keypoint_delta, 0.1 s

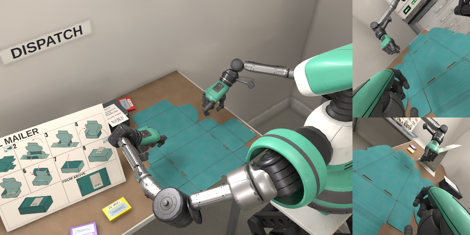R 162 1087 1162, -11 99 -9, -77 -14 -62, 26, tips 16 18 106, 16 75 108, 6 43 74, -10 40 66, -22 39 60. L -74 1075 942, 4 98 19, -77 15 -62, 26, tips 16 -18 106, 16 -75 108, 6 -44 74, -10 -41 66, -21 -39 60. Base. Camera 1137, 1 69 72, 100 -1 0

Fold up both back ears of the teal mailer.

R496527500502500504495499498t500500500i500500500m500500500r500500499l500500500 L496539507494501497502501501t500500500i500500500m500500500l500500500 B500500500
